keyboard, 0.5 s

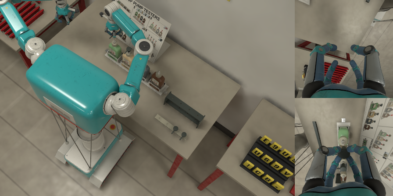R -130 1547 1140, -1 100 0, 99 1 12, 23, tips 0 -18 122, 19 0 122, 0 18 123, -17 0 123. L -416 1519 1215, -1 100 -1, 46 0 -89, 50, tips 0 31 123, 31 0 123, 0 -32 123, -32 0 123. Base. Camera 1796, 4 91 42, 100 -4 0

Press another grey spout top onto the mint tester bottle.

R> a1 f10 s4 x15
